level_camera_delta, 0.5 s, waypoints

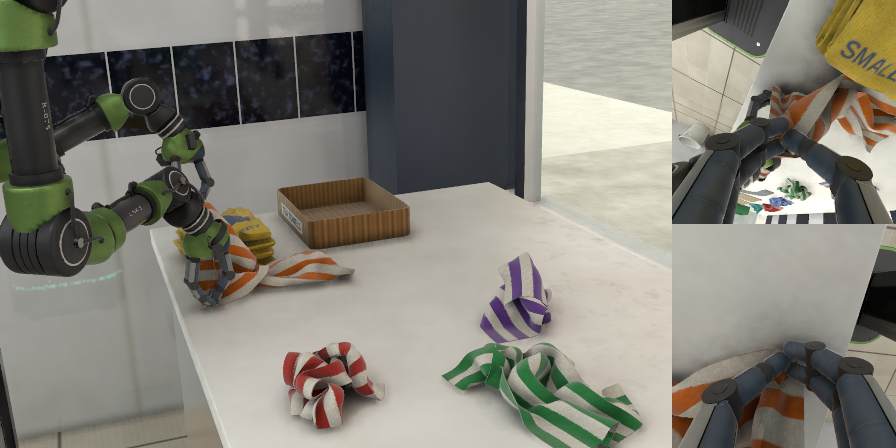R -272 624 1531, 0 100 0, -87 0 -50, 0, tips 0 -4 145, 12 8 145, -12 8 146. L -306 463 1632, 18 89 -42, 74 16 66, 0, tips 0 7 145, 12 -4 146, -12 -5 147. Base. Camera 644, -2 30 95, 100 5 0

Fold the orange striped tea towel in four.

R507474479502510496501t500523485i500487494m500480490 L500500500t500477486i500518490m500519490 B500500500
